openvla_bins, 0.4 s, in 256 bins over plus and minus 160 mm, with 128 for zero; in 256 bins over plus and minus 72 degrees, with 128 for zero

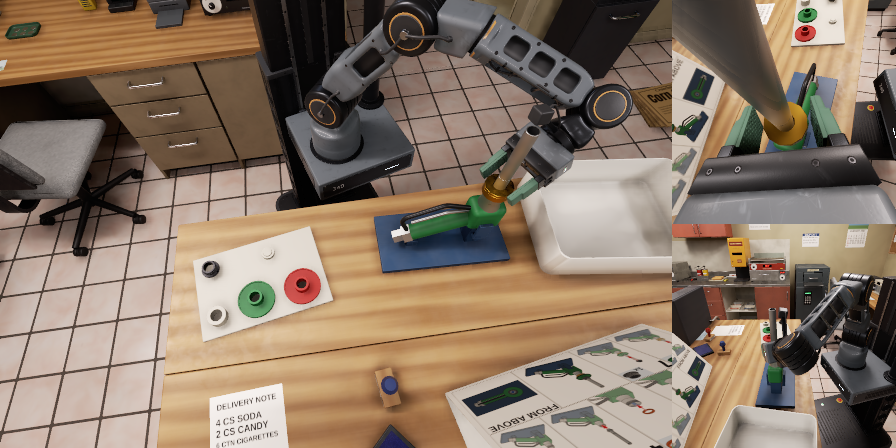R 295 -73 633, -74 63 25, -49 -75 44, 60. Base. Camera 741, -5 -48 -87

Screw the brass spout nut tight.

128 129 127 124 92 63 163 128 128 128
